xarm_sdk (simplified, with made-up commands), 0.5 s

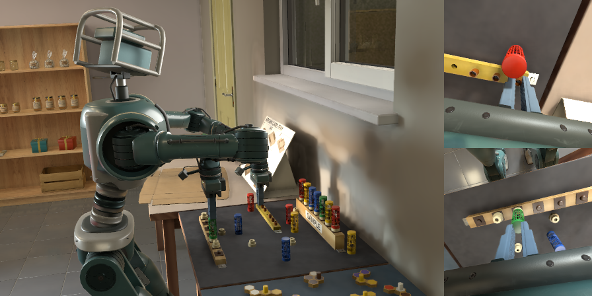R 273 -44 111, 0 1 -100, -2 100 1, 12. L 496 251 29, 0 0 -100, -1 100 0, 10. Base. Camera 92 -1508 670, 15 96 -23, 99 -16 -5
right.set_servo_cartesian([272.6, -43.9, 110.7, 179.6, -0.2, -179.1])
right.set_gripper_position(96)
left.set_servo_cartesian([495.6, 251.4, 29.3, 179.9, -0.2, -179.4])
left.set_gripper_position(81)
base.move(0.0, 0.0, 0.0)

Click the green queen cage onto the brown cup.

right.set_servo_cartesian([275.6, -44.2, 116.7, 179.5, -0.5, -179.1])
right.set_gripper_position(274)
left.set_servo_cartesian([495.6, 251.2, 41.6, 179.9, -0.1, -179.4])
left.set_gripper_position(65)
base.move(-0.2, -0.1, 0.0)
